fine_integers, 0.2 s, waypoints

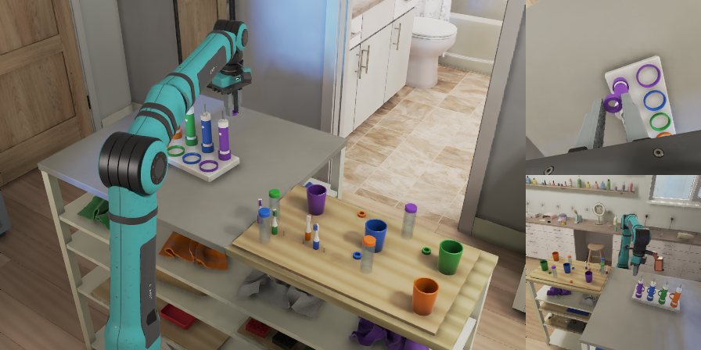R 725 136 1081, 0 -1 -100, -97 25 0, 21. Base. Camera -548 -732 1856, 72 43 -55, 51 -86 -1
72502,13554,108137,19176,-24807,58,2149,0,0,0

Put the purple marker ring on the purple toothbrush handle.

72804,17704,108785,19202,-24839,-13,1542,-21,-16,1
